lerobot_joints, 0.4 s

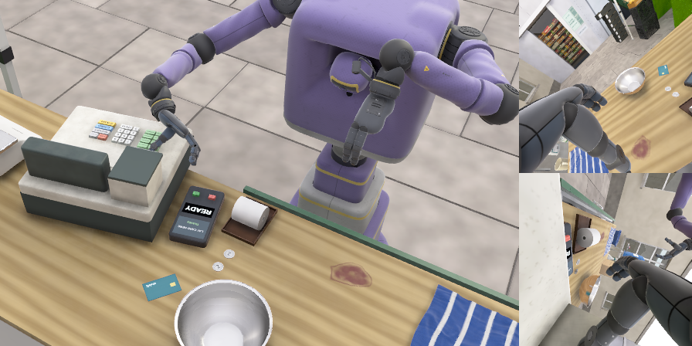R joints 40 47 -24 81 104 -55 -126, 606 -323 309, 86 19 -47, -21 98 1, 83, tips 17 -19 100, 26 99 102, 7 99 102. L joints 102 29 -69 93 66 -97 58, 551 138 520, 0 0 -100, -100 0 0, 83, tips 17 11 104, 26 -92 107, 7 -92 107. Torso joints 426. Camera 1530 339 1380, -65 -29 -71, -45 89 5
{"right_j1.pos": 40.4, "right_j2.pos": 47.3, "right_j3.pos": -24.4, "right_j4.pos": 81.4, "right_j5.pos": 104.4, "right_j6.pos": -54.7, "right_j7.pos": -126.5, "right_grip.pos": 100, "right_thumb_x.pos": 17.3, "right_thumb_y.pos": -19.5, "right_thumb_z.pos": 99.7, "right_index_x.pos": 26.3, "right_index_y.pos": 98.5, "right_index_z.pos": 101.8, "right_middle_x.pos": 7.2, "right_middle_y.pos": 98.5, "right_middle_z.pos": 101.8, "left_j1.pos": 102.3, "left_j2.pos": 29.3, "left_j3.pos": -69.5, "left_j4.pos": 92.5, "left_j5.pos": 66.1, "left_j6.pos": -96.7, "left_j7.pos": 57.5, "left_grip.pos": 100, "left_thumb_x.pos": 16.8, "left_thumb_y.pos": 10.8, "left_thumb_z.pos": 104.2, "left_index_x.pos": 26.3, "left_index_y.pos": -91.8, "left_index_z.pos": 106.6, "left_middle_x.pos": 7.2, "left_middle_y.pos": -91.8, "left_middle_z.pos": 106.6, "t1.pos": 426.2}

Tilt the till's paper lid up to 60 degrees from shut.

{"right_j1.pos": 47.2, "right_j2.pos": 44.6, "right_j3.pos": -26.5, "right_j4.pos": 76.8, "right_j5.pos": 102.2, "right_j6.pos": -57.5, "right_j7.pos": -124.6, "right_grip.pos": 100, "right_thumb_x.pos": 16.8, "right_thumb_y.pos": -19.6, "right_thumb_z.pos": 99.6, "right_index_x.pos": 26.3, "right_index_y.pos": 100.1, "right_index_z.pos": 102.3, "right_middle_x.pos": 7.2, "right_middle_y.pos": 100.1, "right_middle_z.pos": 102.3, "left_j1.pos": 102.3, "left_j2.pos": 29.3, "left_j3.pos": -69.4, "left_j4.pos": 92.6, "left_j5.pos": 66.2, "left_j6.pos": -96.7, "left_j7.pos": 57.6, "left_grip.pos": 100, "left_thumb_x.pos": 16.8, "left_thumb_y.pos": 10.8, "left_thumb_z.pos": 104.2, "left_index_x.pos": 26.3, "left_index_y.pos": -91.8, "left_index_z.pos": 106.6, "left_middle_x.pos": 7.2, "left_middle_y.pos": -91.8, "left_middle_z.pos": 106.6, "t1.pos": 426.3}
